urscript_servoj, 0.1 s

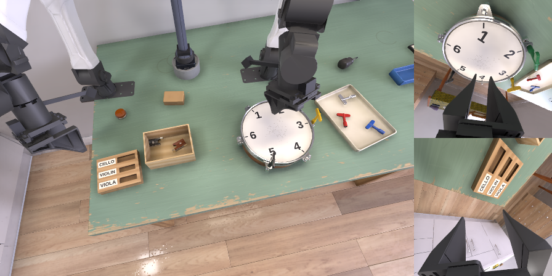R joints -9 -20 125 47 84 34, 329 -302 119, 48 2 -87, 57 75 34, 75. L joints 17 -16 116 62 105 43, 299 241 134, 37 15 -92, -46 89 -4, 26. Camera 596 39 612, -44 1 -90, 11 99 -4
servoj([-0.1622, -0.3427, 2.1740, 0.8136, 1.4688, 0.5857]) # right
rq_move(0) # right
servoj([0.3002, -0.2863, 2.0207, 1.0769, 1.8258, 0.7431]) # left
rq_move(168) # left

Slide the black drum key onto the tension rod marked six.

servoj([0.2832, -0.2137, 1.9787, 0.9644, 1.7462, 0.5193]) # left
